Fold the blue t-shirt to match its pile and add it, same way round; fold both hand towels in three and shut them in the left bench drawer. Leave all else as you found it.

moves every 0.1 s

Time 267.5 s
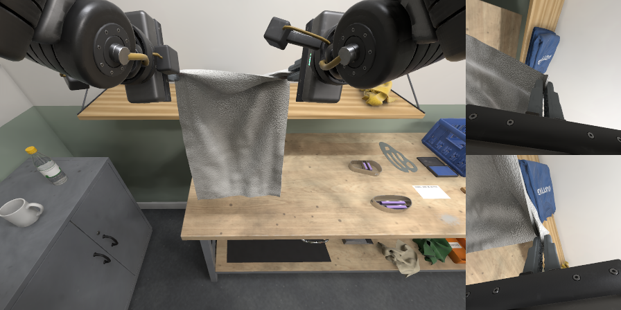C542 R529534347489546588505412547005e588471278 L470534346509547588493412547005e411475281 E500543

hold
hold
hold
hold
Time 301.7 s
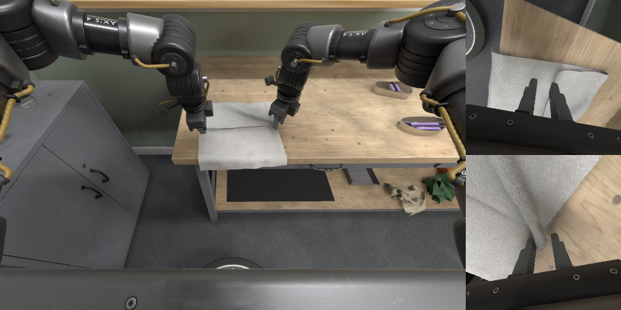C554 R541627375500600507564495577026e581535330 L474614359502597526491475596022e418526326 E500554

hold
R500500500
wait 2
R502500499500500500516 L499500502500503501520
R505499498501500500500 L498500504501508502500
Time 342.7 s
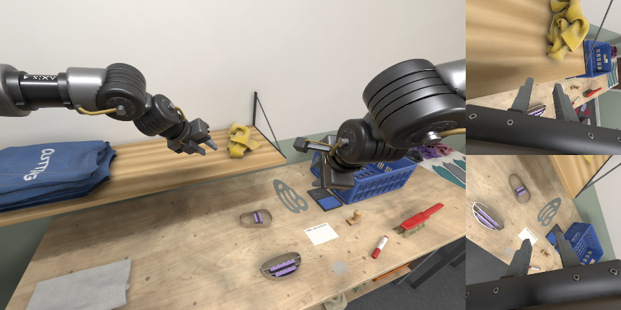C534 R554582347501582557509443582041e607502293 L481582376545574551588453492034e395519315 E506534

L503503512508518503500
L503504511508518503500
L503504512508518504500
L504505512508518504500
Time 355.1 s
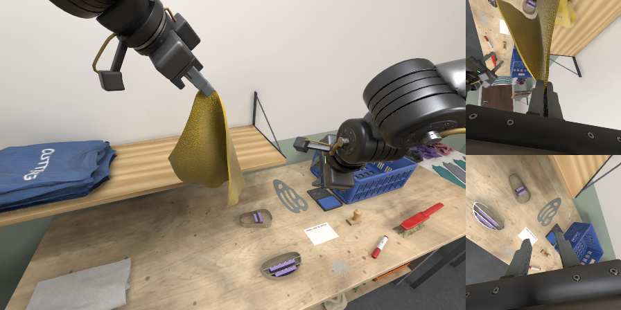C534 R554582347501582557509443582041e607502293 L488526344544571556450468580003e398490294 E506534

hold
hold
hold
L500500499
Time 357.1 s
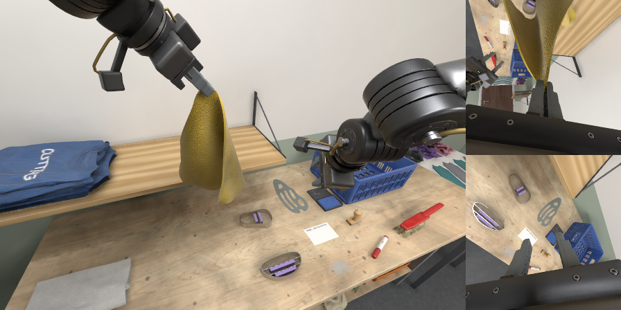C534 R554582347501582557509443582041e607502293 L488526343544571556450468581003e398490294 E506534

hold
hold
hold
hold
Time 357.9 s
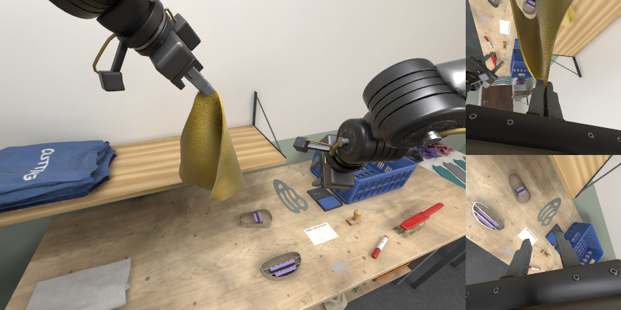C534 R554582347501582557509443582041e607502293 L488526343544571556450468581003e398490294 E506534

hold
hold
hold
hold
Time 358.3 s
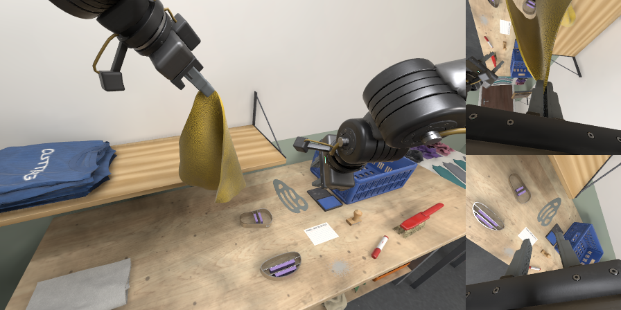C534 R554582347501582557509443582041e607502293 L488526343544571556450468581003e398490294 E506534

hold
hold
hold
hold
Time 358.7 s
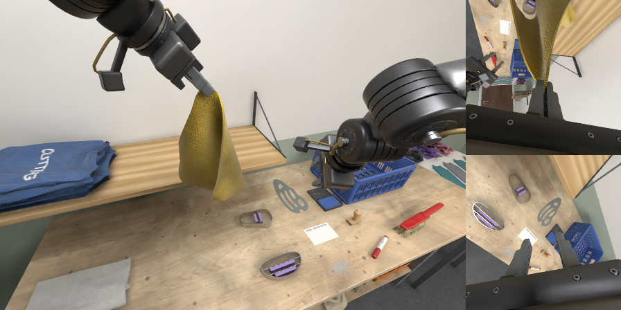C534 R554582347501582557509443582041e607502293 L488526343544571556450468581003e398490294 E506534

hold
hold
hold
hold
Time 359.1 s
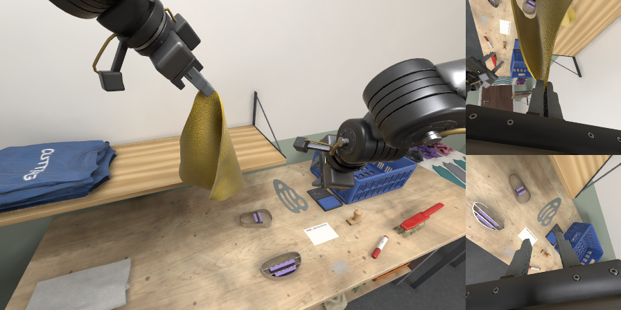C534 R554582347501582557509443582041e607502293 L488526343544571556450468581003e398490294 E506534

hold
hold
hold
hold
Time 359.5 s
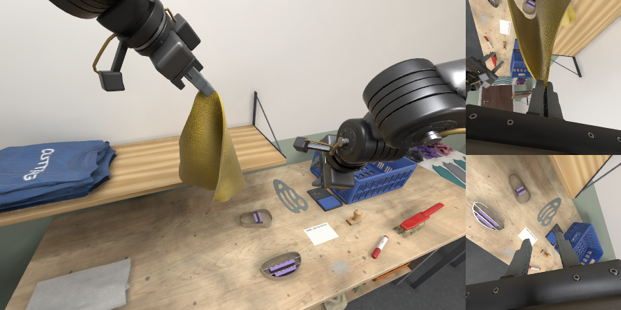C534 R554582347501582557509443582041e607502293 L488526343544571556450468581003e398490294 E506534

hold
hold
hold
hold
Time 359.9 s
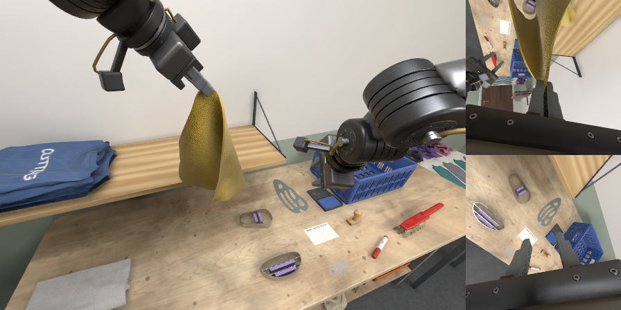C534 R554582347501582557509443582041e607502293 L488526343544571556450468581003e398490294 E506534

hold
B497500505
B489500516
B479499532
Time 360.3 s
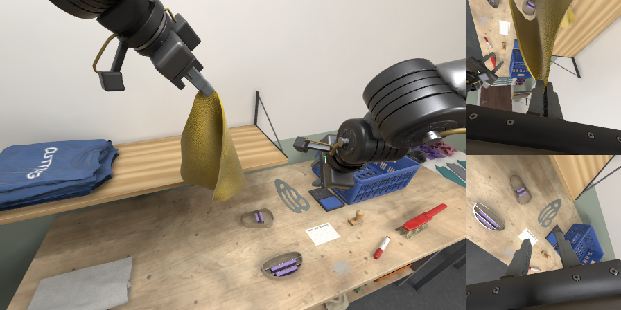C534 R554583347501582557509443582041e607502291 L488527343544571555450468581003e397490293 E506534

R497498496 L496498495 B469499547
R494496494 B461498559
B456497567
L497497494500499500500 B454497571
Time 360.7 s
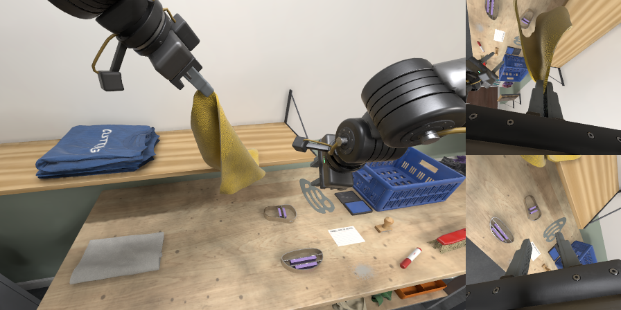C534 R553582347501582557509443582041e607502293 L487526344544571555450468581003e398490294 E506534

L501499499500499500500 B453497571
B456497566
B461498559
B469498546
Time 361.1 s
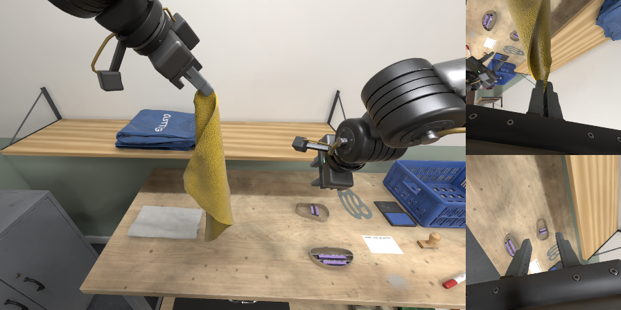C534 R553582347501582557509443582041e607502294 L487526343544570556450468580003e398490294 E506534

B478499533
R502501503 L502501504 B489499516
R504502504 L504502505
hold
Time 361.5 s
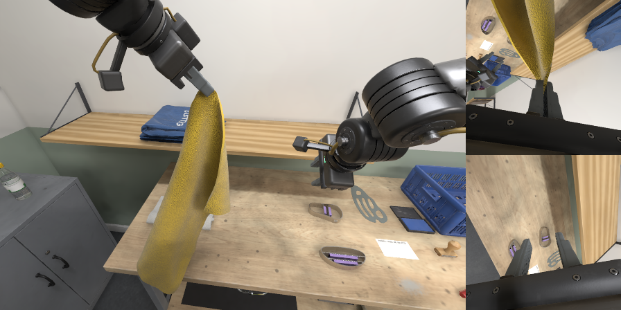C534 R554582347501582558508442581041e608502294 L488526344544570556450468580003e399490295 E506534

hold
hold
hold
hold
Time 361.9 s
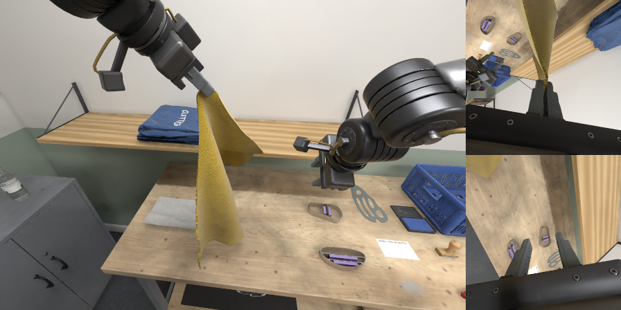C534 R554582347501582557509443582041e607502292 L488526343544571556450468580003e398490293 E506534

R498499498
hold
hold
hold
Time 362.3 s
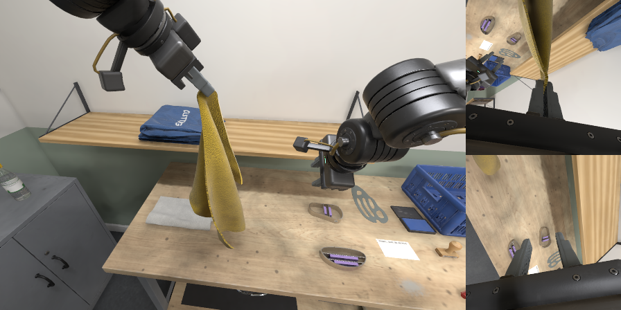C534 R554582347501582557509443582041e607502293 L488526343544571556450468580003e398490294 E506534

B500500500
hold
R498502498 L498502498
R499509499e500509500 L499508499e500509500
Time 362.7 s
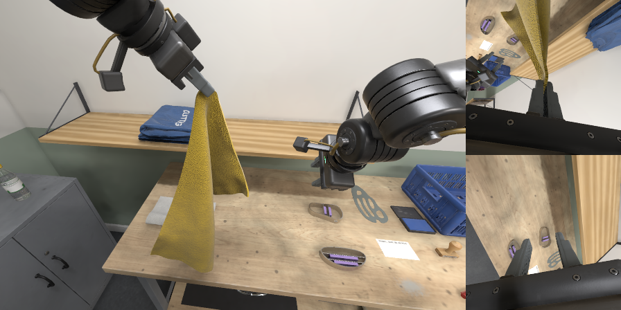C534 R554582347501582557509443582041e607503293 L488526343544571556450468580003e398490294 E506534

R501518501e500518500 L501517501e500518500
R502525502e500524500 L501525502e500524500
R501527501e500525502 L501527501e499524501
R500525499e500524502 L500525499e499523501
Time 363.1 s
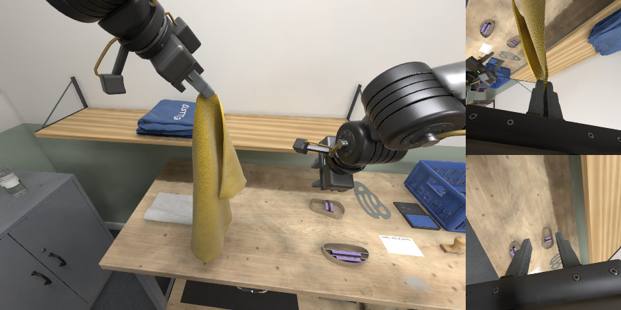C534 R554584347501582557509443582041e607503293 L487528343544571556450468580003e398490294 E506534

R499521499e500522501 L499521499e500521500
R499519499e500520500 L499519499e500521500
R500516499e500518498 L500516499e501519498
R500509500e500512496 Le501513497
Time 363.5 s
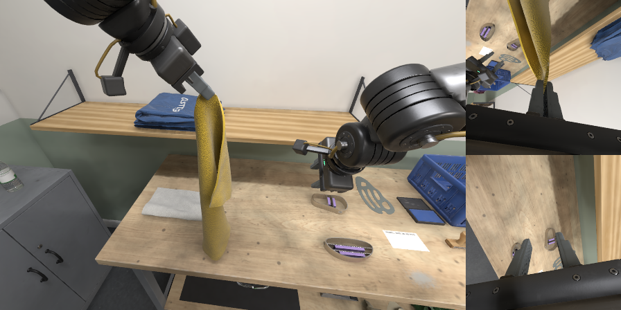C534 R554583347501582557509443582041e607503293 L488527343544571556450468580003e398490294 E506534

L501502500
hold
hold
hold
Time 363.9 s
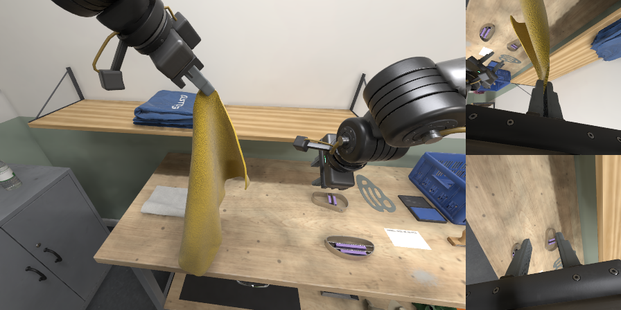C534 R554582347501582557509443582041e607502293 L488526343544571556450468580003e398490294 E506534

hold
hold
hold
hold
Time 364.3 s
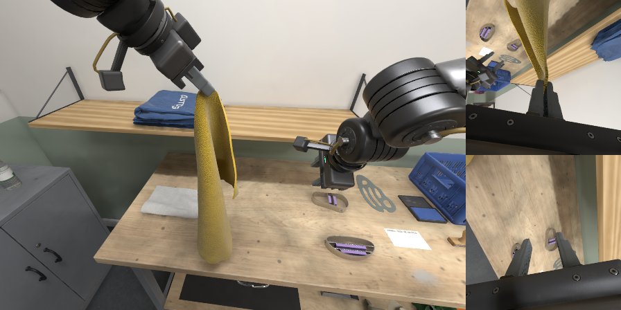C534 R554582347501582557509443582041e607502293 L488526343544571556450468580003e398490294 E506534

hold
hold
hold
hold
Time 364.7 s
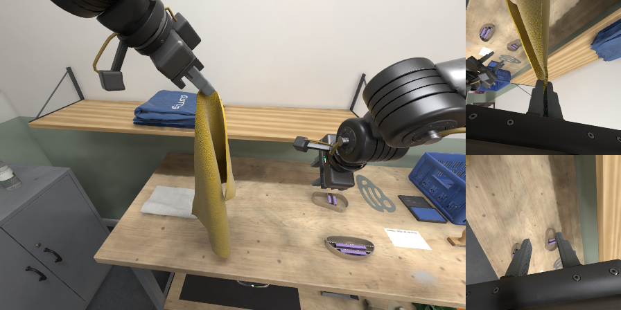C534 R554582347501582557509443582041e607502293 L488526343544571556450468580003e398490294 E506534

hold
hold
hold
hold
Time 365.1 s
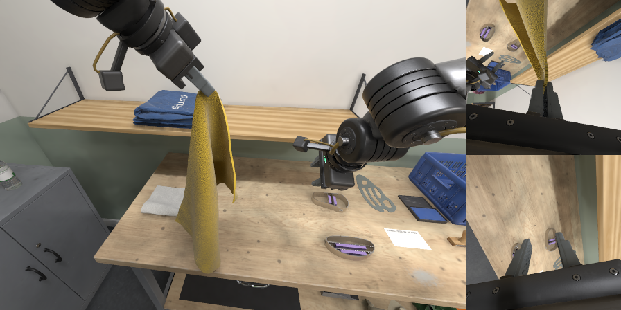C534 R554582347501582557509443582041e607502293 L488526343544571556450468580003e398490294 E506534

hold
hold
hold
hold
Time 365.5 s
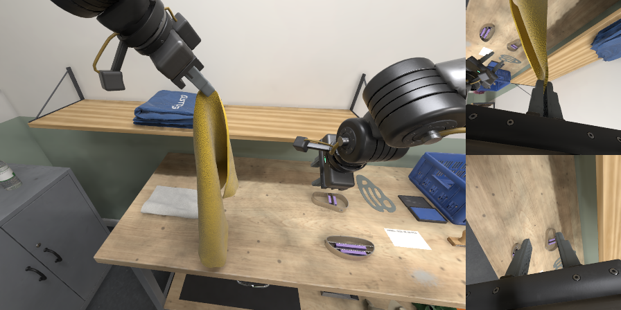C534 R554582347501582557509443582041e607502293 L488526343544571556450468580003e398490294 E506534

hold
hold
hold
hold
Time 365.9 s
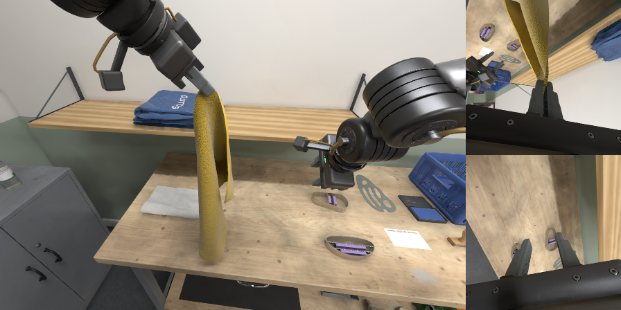C534 R554582347501582557509443582041e607502293 L488526343544571556450468580003e398490294 E506534

hold
hold
hold
hold
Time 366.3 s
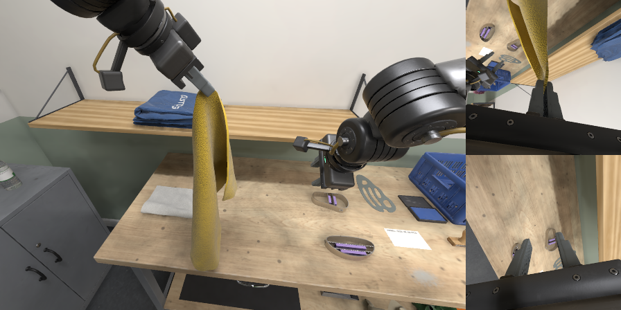C534 R554582347501582557509443582041e607502293 L488526343544571556450468580003e398490294 E506534

hold
hold
hold
hold
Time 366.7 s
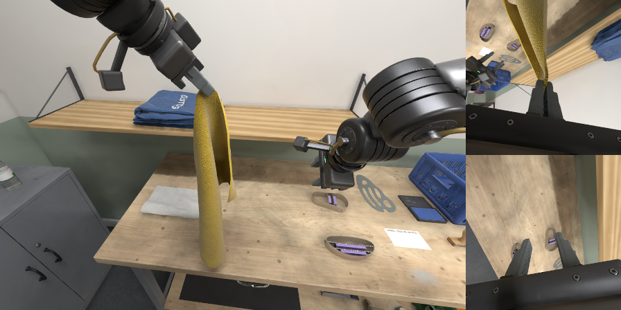C534 R554582347501582557509443582041e607502293 L488526343544571556450468580003e398490294 E506534

hold
hold
hold
hold
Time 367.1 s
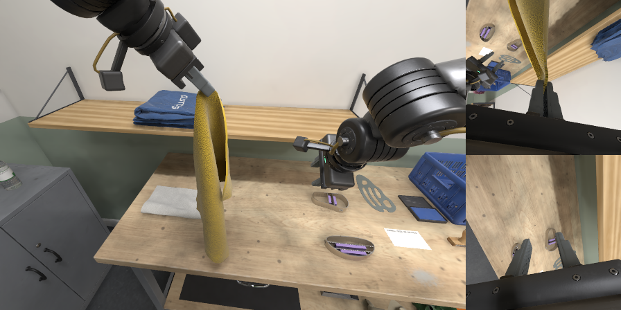C534 R554582347501582557509443582041e607502293 L488526343544571556450468580003e398490294 E506534

hold
hold
hold
hold
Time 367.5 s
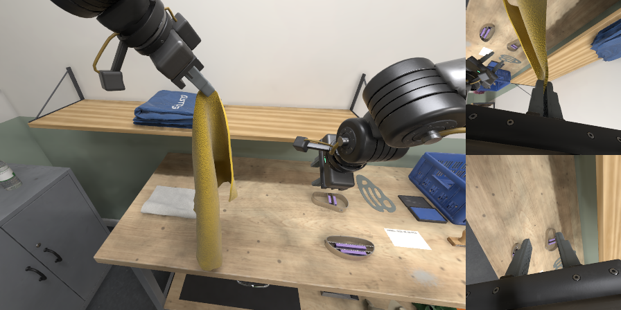C534 R554582347501582557509443582041e607502293 L488526343544571556450468580003e398490294 E506534

hold
hold
hold
hold
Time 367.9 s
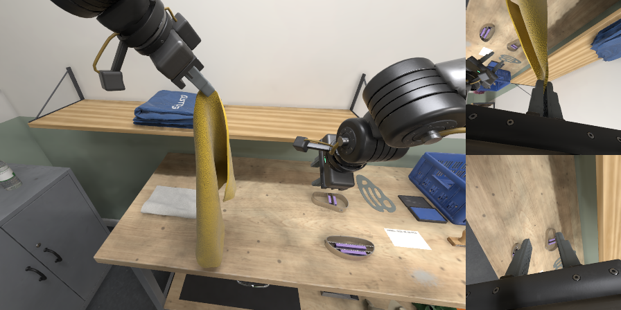C534 R554582347501582557509443582041e607502293 L488526343544571556450468580003e398490294 E506534

hold
hold
hold
hold
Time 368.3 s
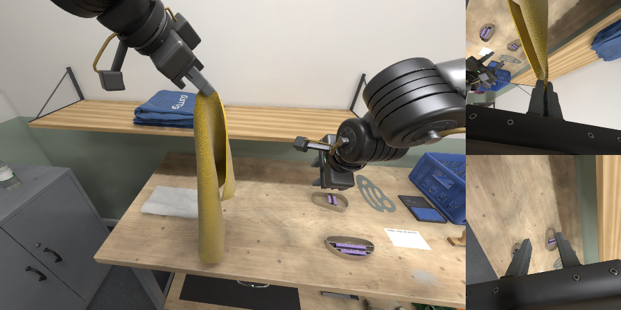C534 R554582347501582557509443582041e607502293 L488526343544571556450468580003e398490294 E506534

hold
hold
hold
hold
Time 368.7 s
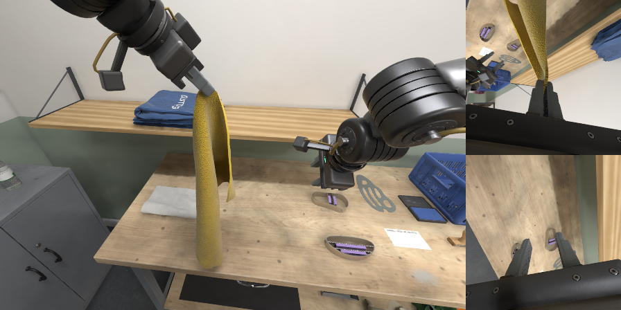C534 R554582347501582557509443582041e607502293 L488526343544571556450468580003e398490294 E506534

hold
hold
hold
hold
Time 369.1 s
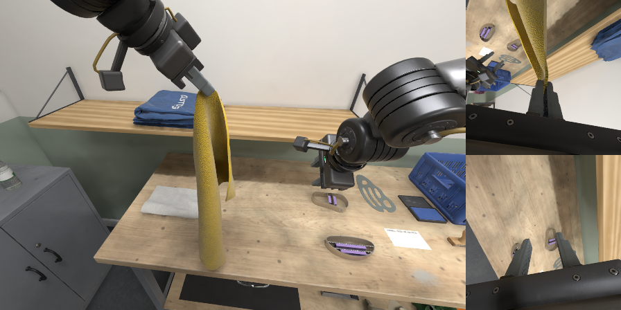C534 R554582347501582557509443582041e607502293 L488526343544571556450468580003e398490294 E506534

hold
hold
hold
hold
